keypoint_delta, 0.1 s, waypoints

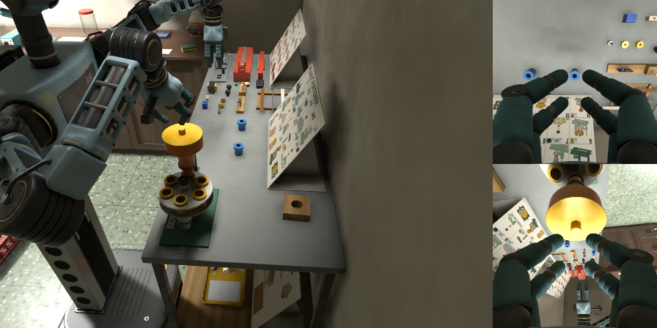R -167 410 679, 10 87 48, -98 1 20, 24, tips 18 -20 131, 19 20 131, -19 20 131, -19 -20 131. L -110 486 1158, 0 100 -1, 7 1 100, 15, tips 19 16 131, 19 -15 131, -19 -15 131, -19 15 131. Base. Camera 1631, 0 64 77, 100 0 0

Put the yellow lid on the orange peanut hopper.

R496482474492523445483522447t500500500i500500500m500500500r500500500 L500500500500500500500500500i500499500m500500500r500500500 B500499500
